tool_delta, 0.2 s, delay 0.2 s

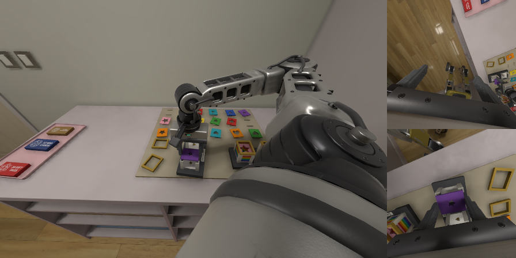R -11 359 297, 1 100 0, -99 1 14, 61. L -470 -24 41, 0 100 0, 64 0 77, 110. Base. Head -50 40. Camera 1315, 0 64 76, 100 0 0

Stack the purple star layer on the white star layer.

R500500506500500501497 B500500500
